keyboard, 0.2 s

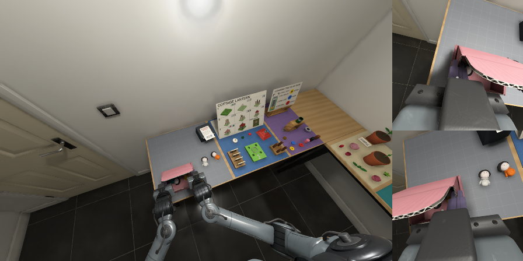R -17 806 196, -21 75 63, 96 3 29, 3. L -186 806 136, -23 75 62, 92 -3 38, 3. Base. Camera 950, 0 85 52, 100 0 0

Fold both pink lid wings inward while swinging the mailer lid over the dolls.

R> d3 f16 s10 i9 q1 j3 z3 L> d3 f16 s10 i9 j3 z3
